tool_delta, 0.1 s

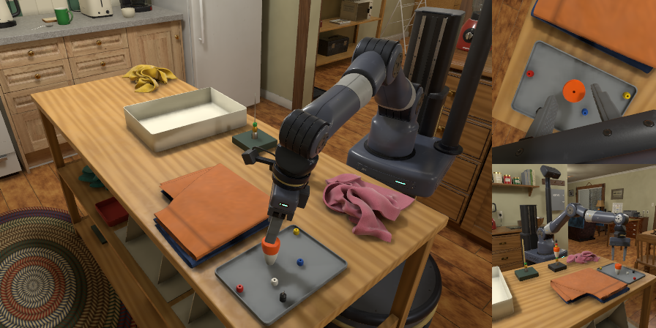R 55 518 597, -20 98 5, 16 -1 99, 52. Base. Camera 621, 0 52 85, 100 0 0

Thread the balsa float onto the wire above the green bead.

R497497513501500500500 B500500500
